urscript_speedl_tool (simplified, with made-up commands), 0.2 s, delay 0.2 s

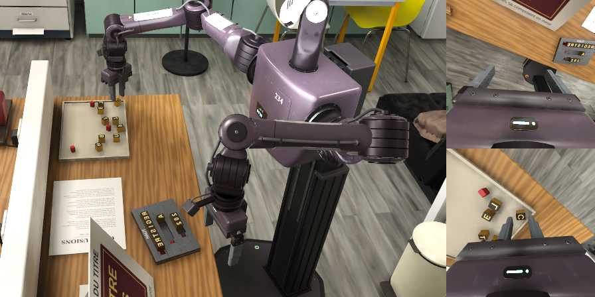R -281 1155 1644, 0 100 0, 61 0 79, 33. L 85 903 765, 0 100 0, -46 0 89, 110. Base. Camera 2029, 6 64 77, 99 -10 0

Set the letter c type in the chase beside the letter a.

right: speedl(in_tool([-0.011, -0.003, -0.003, 0.00, 0.00, 0.00]), a=5)
right: rq_move(178)
left: speedl(in_tool([0.000, 0.000, 0.000, 0.00, 0.00, 0.00]), a=5)
left: rq_move(0)
set_base([0.000, 0.000, 0.00])
